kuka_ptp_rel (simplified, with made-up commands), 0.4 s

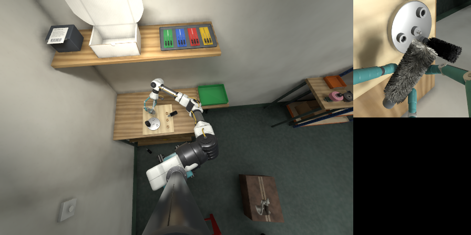R joints 53 23 -51 72 94 -91 -73, 570 -11 935, -32 61 -73, -23 69 68, 45, tips 0 -34 199, 23 13 199, -23 14 198. Torso joints 482. Base. Camera 28 -32 1981, 32 -16 -93, -46 -89 0

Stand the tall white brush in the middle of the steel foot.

PTP_REL {A1 -4.55, A2 2.73, A3 2.25, A4 -1.84, A5 15.16, A6 -1.03, A7 31.88}
GRIP(30.1)
